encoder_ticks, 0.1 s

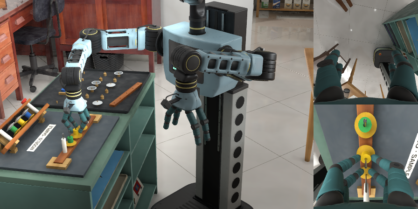R joints 93 41 -99 88 93 -83 101, 525 -195 60, 0 0 -100, 59 -81 0, 20, tips 19 -18 131, 19 19 131, -19 14 129, -19 -12 129. L joints 125 54 -111 68 -74 105 -77, 519 403 276, 0 0 -100, 0 -100 0, 112, tips 19 66 131, 19 -66 131, -19 -66 131, -19 66 131. Torso joints 603. Base. Camera 1387 1266 947, -59 -68 -43, -74 67 -2
3108,2515,917,3048,3103,1105,3193,20,19,-18,131,19,19,131,-19,14,129,-19,-12,129,3474,2657,790,2821,1204,3248,1171,112,19,66,131,19,-66,131,-19,-66,131,-19,66,131,603,0,0,2048

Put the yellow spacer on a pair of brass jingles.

3108,2515,917,3048,3102,1106,3193,33,19,-25,131,19,25,131,-19,22,130,-19,-22,130,3474,2657,790,2821,1204,3248,1171,112,19,66,131,19,-66,131,-19,-66,131,-19,66,131,603,0,0,2048
